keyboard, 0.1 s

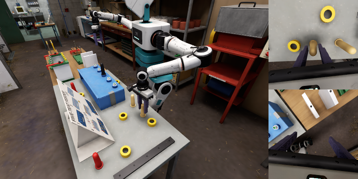R -381 367 1410, 0 100 0, 17 0 99, 128. L 31 592 623, 1 100 0, -63 0 78, 42. Base. Camera 643, -3 57 82, 100 4 0

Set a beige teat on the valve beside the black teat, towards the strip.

L> x3
